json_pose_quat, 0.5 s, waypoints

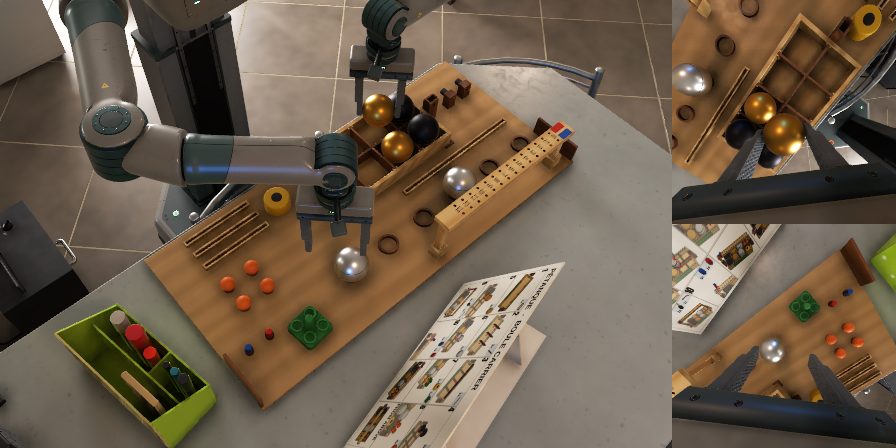R 713 -182 1073, 1 0 -100, -71 -70 -1, 90. L 494 132 1029, 1 0 -100, -72 -70 0, 72. Base. Camera 1197 -598 2181, -40 34 -85, 65 76 0
{"right": {"position": [0.713, -0.182, 1.073], "rotation": [0.002, -0.922, 0.387, -0.003], "gripper": 0.090}, "left": {"position": [0.494, 0.132, 1.029], "rotation": [0.000, -0.922, 0.388, -0.004], "gripper": 0.072}, "base": [0.000, 0.000, 0.000]}

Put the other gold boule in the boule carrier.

{"right": {"position": [0.713, -0.183, 1.072], "rotation": [-0.002, -0.922, 0.387, 0.001]}, "left": {"position": [0.478, 0.137, 1.004], "rotation": [0.002, -0.920, 0.391, 0.001], "gripper": 0.062}, "base": [0.000, -0.001, 0.001]}
